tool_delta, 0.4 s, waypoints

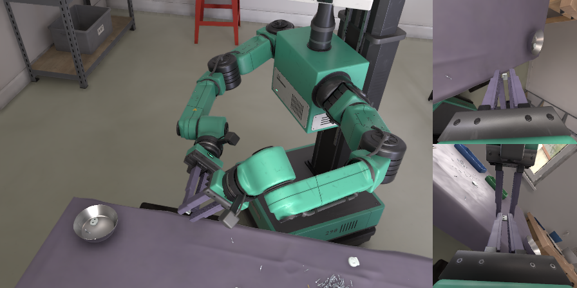R -55 670 572, -20 7 -98, -74 -66 10, 11. L -58 669 547, -65 74 19, -74 -67 10, 21. Camera 1402, 0 66 75, 100 0 0

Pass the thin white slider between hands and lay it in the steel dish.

R500500500500500500497 L500500500500500500487
